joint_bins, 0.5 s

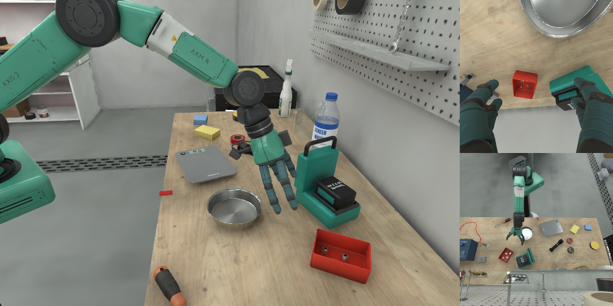R joints 43 49 75 -21 33 -60, 533 -505 144, 16 -42 -89, 85 53 -9, 123, tips 18 -69 147, 18 70 147, -18 70 147, -18 -70 147. Torso joints 893. Camera 55 -778 539, 63 60 -49, 69 -72 1

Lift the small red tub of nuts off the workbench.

143 175 72 115 116 160 250 128 128 128 128 128 128 128 128 128 128 128 128 128
